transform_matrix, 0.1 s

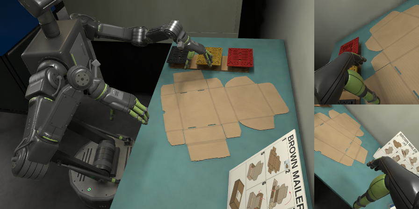R 349 -347 1060, 0 0 -100, 100 0 0, 96, tips 15 -12 123, 21 106 124, 4 106 125, -13 107 122, -28 104 102. L 616 80 941, 0 -5 -100, -100 -10 0, 96, tips 15 12 123, 21 -106 124, 4 -106 125, -13 -107 122, -28 -104 102. Base. Camera 539 -938 1690, -10 71 -69, 99 4 -11
right matrix: 0.000 1.000 -0.002 0.349 1.000 0.000 0.002 -0.347 0.002 -0.002 -1.000 1.060; gripper: 0.096; thumb: 0.015 -0.012 0.123; index: 0.021 0.106 0.124; middle: 0.004 0.106 0.125; ring: -0.013 0.107 0.122; little: -0.028 0.104 0.102
left matrix: 0.099 -0.995 0.001 0.616 -0.994 -0.099 -0.050 0.080 0.050 0.004 -0.999 0.941; gripper: 0.096; thumb: 0.015 0.012 0.123; index: 0.021 -0.106 0.124; middle: 0.004 -0.106 0.125; ring: -0.013 -0.107 0.122; little: -0.028 -0.104 0.102
base: 0.000 0.000 0.000

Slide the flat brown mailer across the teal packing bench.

left matrix: 0.108 -0.994 -0.029 0.610 -0.994 -0.108 -0.016 0.090 0.013 0.031 -0.999 0.940
